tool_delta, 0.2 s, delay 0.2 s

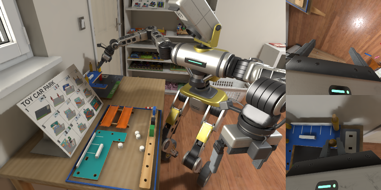R -329 479 1220, -61 79 -8, -12 0 99, 20. L 244 372 278, 0 100 0, 99 0 11, 110. Base. Camera 613, 1 51 86, 100 -2 0

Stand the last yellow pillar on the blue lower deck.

R496500505500500500480 L500500500 B500500500
